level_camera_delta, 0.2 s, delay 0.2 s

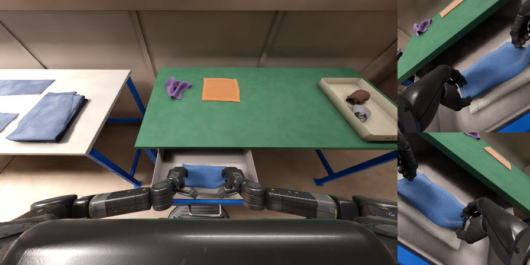R 131 672 179, -14 99 -2, -10 0 99, 32, tips 15 23 124, 21 70 125, 4 70 125, -12 71 122, -28 72 110. L -71 672 180, 13 99 -1, -10 0 -99, 32, tips 15 -23 124, 21 -71 125, 4 -71 125, -13 -70 121, -28 -73 109. Base. Head 0 54. Camera 1415, 0 82 57, 100 0 0

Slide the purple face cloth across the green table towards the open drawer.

R500480480485500500499t500500500i500501500m500501500r500500500l500500500 L500480481484500500499t500500500i500500500m500500500r500500500l500501500 B500500500
